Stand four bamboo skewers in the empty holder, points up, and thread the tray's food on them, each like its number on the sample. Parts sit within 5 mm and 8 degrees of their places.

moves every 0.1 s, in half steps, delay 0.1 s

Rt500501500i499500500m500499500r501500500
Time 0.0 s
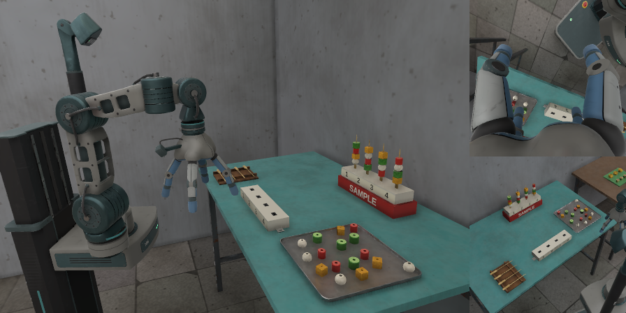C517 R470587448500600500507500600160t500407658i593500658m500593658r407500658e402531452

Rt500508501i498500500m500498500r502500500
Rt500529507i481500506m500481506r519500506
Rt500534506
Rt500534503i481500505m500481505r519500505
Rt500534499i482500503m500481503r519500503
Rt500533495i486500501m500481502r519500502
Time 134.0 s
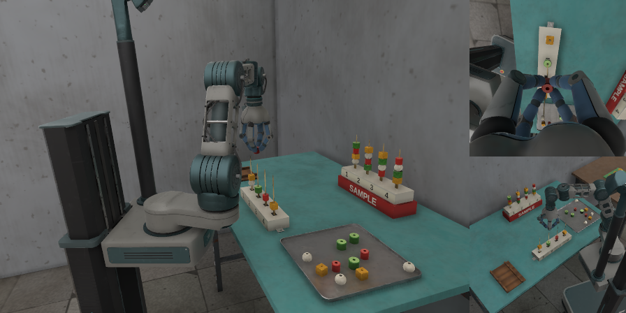C517 R515587544500600500591500459019t500481656i518500657m500518656r482500657e492517476

R499542497
R500544500
R500548500
R500562500
R500574500
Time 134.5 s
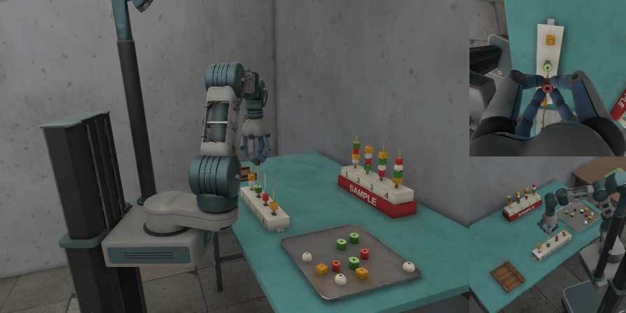C517 R515599544500600500591500459019t500481656i518500657m500518656r482500657e492518477

R499580502i493499497r509499496
R499576502
R500560500
R500540500e501518507
R500520500e499514502
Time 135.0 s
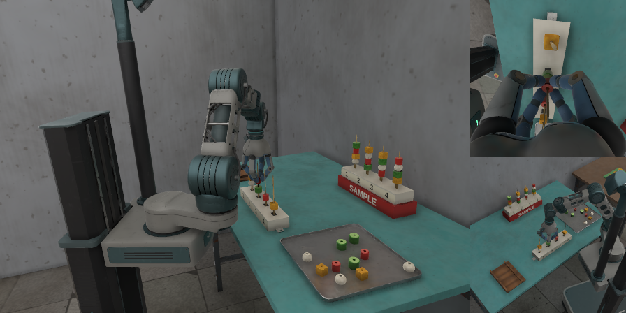C517 R515616544500600500591500459019t500481656i518500657m500518656r482500657e494522482

Re501504503
R500500500
hold
Rt500502499i494499498m500496498r506499497
R500500500t500501499i498500499m500499499r502500499
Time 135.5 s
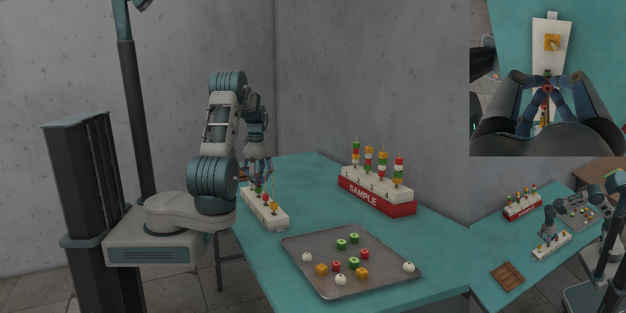C517 R515619544500600500591500459019t500481656i518500657m500518656r482500657e494524482

R500502500t500499500i501500500m500501500r499500500
R500502500t500497500i503500500m500503500r497500500
R500498500t500495500i505500500m500505500r495500500
R500478500t500491501i510500500m500509501r490500500
R500452500t500493501
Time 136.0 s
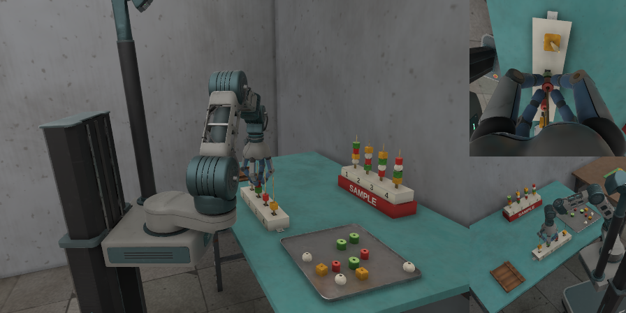C517 R515619544500600500591500459025t500478656i521500657m500521656r479500657e494524482

R500422500
R501402498
R505394487
R510400467m500501500
R517432435
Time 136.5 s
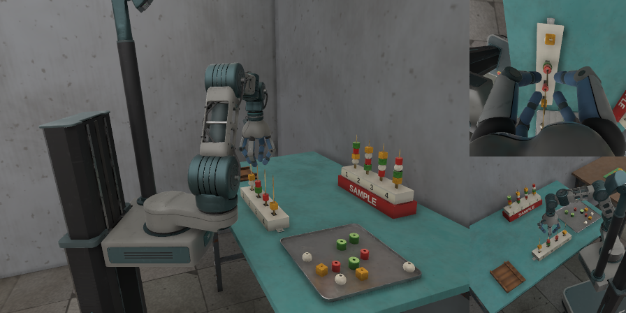C517 R515599543500600501591500459039t500471657i530500657m500529657r470500657e492519476

R527466406
R531488390
R532498388
R531504390
R531508390
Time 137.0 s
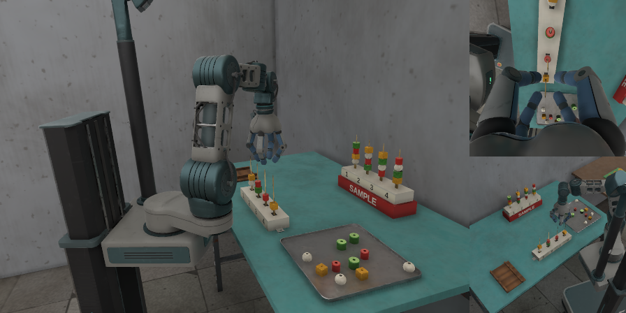C517 R523589517500600501591500459040t500471657i530500657m500529657r470500657e487513457

R530516392
R529524394
R528534395
R529542398
R527552402
